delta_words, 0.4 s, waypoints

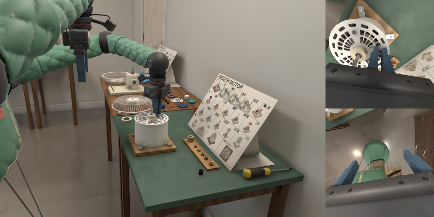R -224 171 733, 0 100 0, 22 0 -98, 110. L -14 401 1029, 0 100 0, 72 0 69, 8. Camera 540, 1 35 94, 100 -3 0

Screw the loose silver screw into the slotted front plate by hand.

R right 0 tipaway 0 L right 1 ccw 7 open 14
